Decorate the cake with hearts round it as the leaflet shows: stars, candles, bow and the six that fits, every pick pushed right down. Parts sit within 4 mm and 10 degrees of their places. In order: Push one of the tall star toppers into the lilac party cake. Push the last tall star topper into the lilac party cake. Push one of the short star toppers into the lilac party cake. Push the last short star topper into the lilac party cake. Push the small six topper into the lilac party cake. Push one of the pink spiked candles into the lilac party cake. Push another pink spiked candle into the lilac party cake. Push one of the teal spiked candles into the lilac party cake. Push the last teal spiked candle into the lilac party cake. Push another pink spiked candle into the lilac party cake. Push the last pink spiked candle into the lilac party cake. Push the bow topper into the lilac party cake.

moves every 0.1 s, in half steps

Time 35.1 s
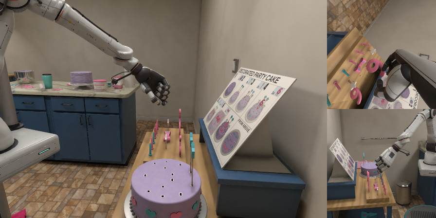C516 R498558467556565449542531585020t524537655i524596656m509562605r486557594l470555584e377456416

R470542577484466504500
R474546577486466504500
R480550575486468504500
R490558570486468504500
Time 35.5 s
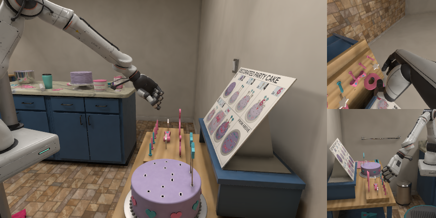C516 R494568485566560456519543588020t524537655i524596656m509562605r486557594l470555584e381460424

R502562562486470502500
R517560542488478502500
R527554523492484500500
R528542507494488500500
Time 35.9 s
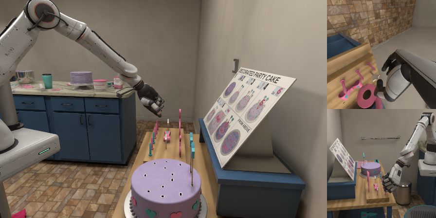C516 R498580493572557461506551586020t524537655i524596656m509562605r486557594l470555584e389468433

R524526497498492500500
R518514496
R512510496
R506504498500500500500
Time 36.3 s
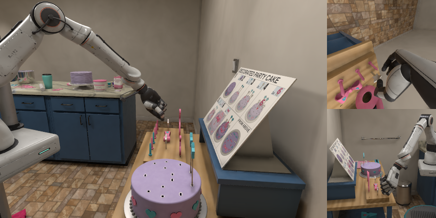C516 R503585493573557462503552585020t524537655i524596656m509562605r486557594l470555584e393471435

hold
hold
hold
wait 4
R504502494
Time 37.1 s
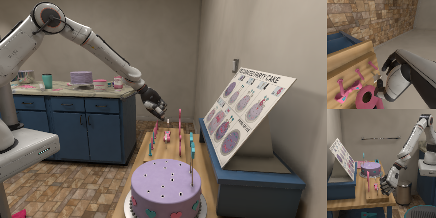C516 R503585493573557462503553585020t524537655i524596656m509562605r486557594l470555584e393471435

R510504488
R516508486
R518508486502498498500
R516508488
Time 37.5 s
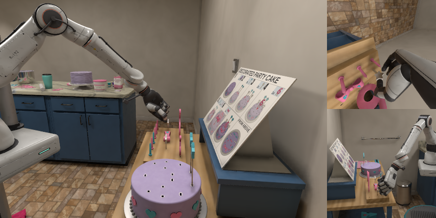C516 R507587490573557463503552585020t524537655i524596656m509562605r486557594l470555584e395473434

R514504492t500506500i500498500
R510502496t500509500i500495500
R506500498t500507500
Rt500502500i500495500
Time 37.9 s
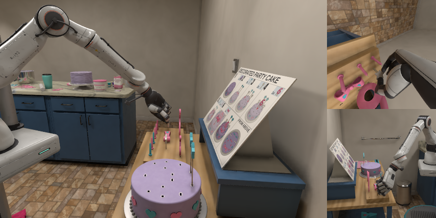C516 R509588490574557463503552585010t524545655i524591656m509562605r486557594l470555584e397474434

R500498498i500495500
Ri501495500
Rt500502500i500500499
Rt500504500i500501500
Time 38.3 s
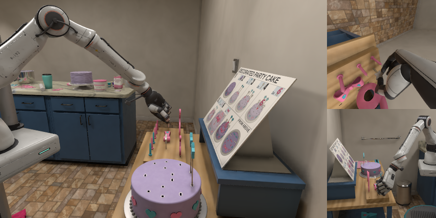C516 R509588490574557463503552585008t524546655i525589656m509562605r486557594l470555584e397474434

Rt500504500i500501500
Rt500503500
Rt500499499i500498499
Rt500499499i500497499m500500496r499500497l500501497
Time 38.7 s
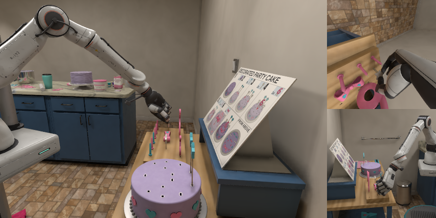C516 R509588490574557463503552585007t524548654i525589656m509562605r486557593l470555584e397474434

Rt500500499m500499495r499500496l500500496
Rm500500495r500500496l500500496
Rm500500496r500501496l500501497
R498498498i500498499m500501497
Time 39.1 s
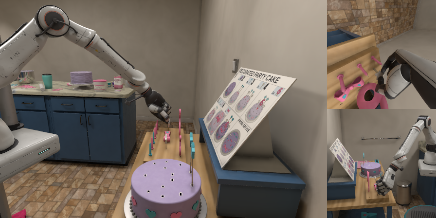C516 R509588490574557463503552585006t524548654i525588656m509562598r486558587l469557579e397474434

Rr500501498l501501498
R498490498l501500499
R498480498r500501499
R498468498
R498460498
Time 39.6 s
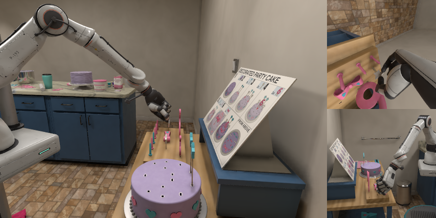C516 R509585490574557463503552585008t524548654i524592657m509562597r486558586l470557578e396473434

R500456496i501495498
R498460494
R498460482500500498500t500501500
R495460464500500494500t500502501i500497501m499500508r500499508l500498507
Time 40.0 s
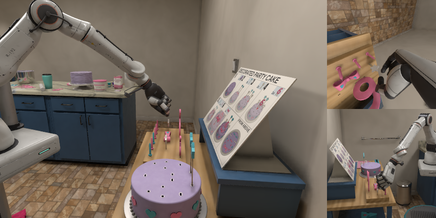C516 R509577489574557463503552586005t524548654i525587656m509562597r486559586l470557578e393469431

R494458438502500490500t500503501
R494456418502500490500t500503501i500496501
R494456406502498490500t500503500i500495500m500500502
R493460402500500490500t500503500i501495500
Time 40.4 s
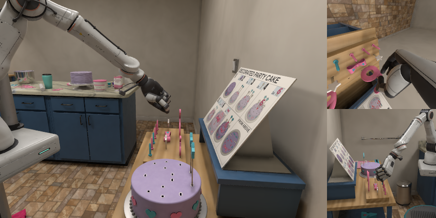C516 R508567472579551465506550586000t524552655i525583657m509562605r486558594l469555585e385460420

R495466400500502490500t500503500i501494500
R497468398502502490500t500503500i501494500
R497470394502502492500t500504500i500494500
R497474394502502494500t500504500
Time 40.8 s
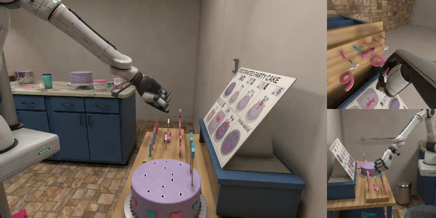C516 R507560452582546466509548587000t524555655i526577657m509561605r486558594l469555585e376454409

R499480404502502496500t500504500
R502484414502504496500t500501499i500497498m500501500r500500499l501501499
R502484416500504496500t500502498i501496497m500500496r500500496l501501497
R503484404500504498500i501496498l501500496
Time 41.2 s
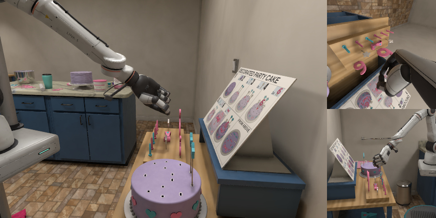C516 R507556429584543466512546588000t524557655i526575657m509562604r486558593l470556584e370451402

R503486396m499500495r500500496l500500496
R505488392500504502500i501497499m499500496r500501496l500501497
R507492392500504502500l500501498
R507496394500504504500m500500498r499501498l500501498
